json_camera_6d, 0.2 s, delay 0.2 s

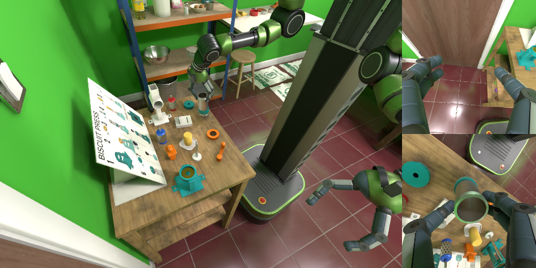R 6 -172 863, 17 71 68, 88 19 -43, 40, tips 0 -28 145, 12 28 147, -12 28 146. L 282 187 397, -74 64 20, -43 -68 59, 82, tips 0 50 146, 12 -49 147, -12 -49 147. Base. Camera 662, 1 -66 -76
{"right": {"position": [0.006, -0.172, 0.863], "rotation": [0.440, -0.674, 0.594, 0.881, 0.195, -0.431], "gripper": 0.040, "thumb": [0.000, -0.028, 0.145], "index": [0.012, 0.028, 0.147], "middle": [-0.012, 0.028, 0.146]}, "left": {"position": [0.282, 0.187, 0.397], "rotation": [-0.509, -0.353, -0.785, -0.433, -0.684, 0.588], "gripper": 0.082, "thumb": [0.000, 0.050, 0.146], "index": [0.012, -0.049, 0.147], "middle": [-0.012, -0.049, 0.147]}, "base": [0.000, 0.000, 0.000]}

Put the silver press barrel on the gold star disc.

{"right": {"position": [-0.008, -0.143, 0.741], "rotation": [0.081, -0.754, 0.652, 0.977, -0.069, -0.202], "gripper": 0.025, "thumb": [0.000, -0.016, 0.142], "index": [0.012, 0.019, 0.145], "middle": [-0.012, 0.019, 0.144]}, "left": {"position": [0.282, 0.187, 0.397], "rotation": [-0.510, -0.352, -0.785, -0.433, -0.683, 0.588], "gripper": 0.082, "thumb": [0.000, 0.050, 0.146], "index": [0.012, -0.049, 0.147], "middle": [-0.012, -0.049, 0.147]}, "base": [0.000, 0.000, 0.000]}
